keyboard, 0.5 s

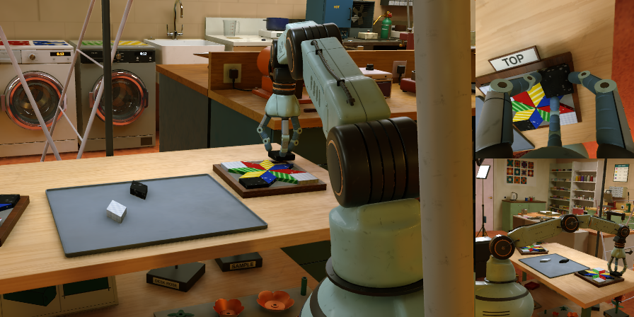R 131 404 1466, 0 100 -1, 91 -1 -41, 50, tips 0 -32 146, 29 17 147, -28 16 147. Base. Camera 1314, 1 29 96, 100 -4 0

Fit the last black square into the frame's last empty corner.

> a1 f9 s3 e1 x15
